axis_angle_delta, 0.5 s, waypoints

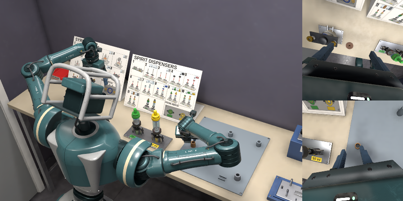R 453 -211 956, 45 19 -87, 38 -93 0, 42. L 467 333 1121, 0 0 -100, 0 -100 0, 110. Base. Camera -631 -781 2175, 64 45 -62, 53 -85 -7

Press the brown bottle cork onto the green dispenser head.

right position: 1.6 -1.4 -1.6; rotation: -0.78 -0.55 -0.29 0.7
left position: 0.0 0.0 0.0; rotation: 0.76 -0.65 -0.06 0.2
base: 0.0 0.0 0.0
